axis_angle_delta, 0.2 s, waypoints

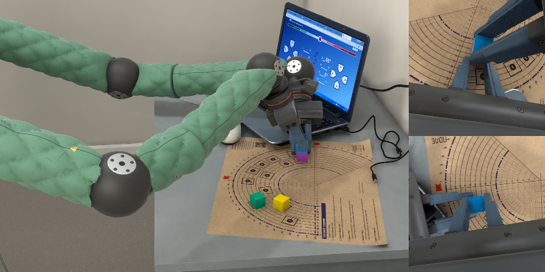R 1002 -1 49, 46 -4 -89, -10 -100 0, 24. L 1003 21 19, -8 -75 -66, -99 10 0, 24. Camera 682 -1348 788, 5 88 -47, 100 -7 -2

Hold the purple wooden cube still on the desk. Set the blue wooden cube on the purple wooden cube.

right position: 0.0 0.0 -0.1; gripper: 1.8
left position: 0.0 0.0 0.0; gripper: 2.0
